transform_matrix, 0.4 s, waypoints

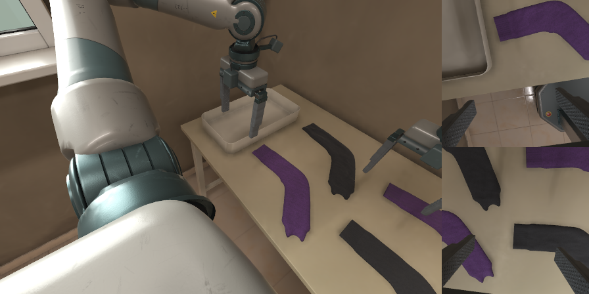R 595 40 1014, 0 0 -100, 0 -100 0, 128. L 383 413 1066, 0 0 -100, 0 -100 0, 128. Base. Head 57 48. Camera 98 70 1433, 37 56 -74, 84 -55 0
right matrix: 1.000 0.000 -0.002 0.595 0.000 -1.000 -0.002 0.040 -0.002 0.002 -1.000 1.014; gripper: 0.128
left matrix: 1.000 0.000 -0.002 0.383 0.000 -1.000 -0.003 0.413 -0.002 0.003 -1.000 1.066; gripper: 0.128
base: 0.000 0.000 0.000
head: 0.993 0.830

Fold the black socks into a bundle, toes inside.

right matrix: 1.000 0.001 -0.001 0.596 0.001 -1.000 0.000 0.040 -0.001 0.000 -1.000 1.014
left matrix: 1.000 0.000 -0.001 0.384 0.000 -1.000 -0.001 0.413 -0.001 0.001 -1.000 1.066
base: 0.003 0.043 0.009
